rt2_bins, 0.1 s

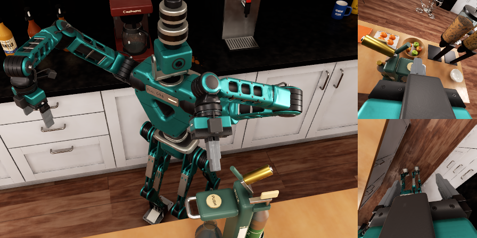R 484 -226 1274, 0 0 -100, 0 -100 0, 94. L 419 398 1400, 64 55 -55, 70 -70 12, 0. Camera 893 601 2093, -58 -38 -72, -55 83 1

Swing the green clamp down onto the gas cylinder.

0 128 128 128 128 128 128 0 131 135 125 123 128 137 255
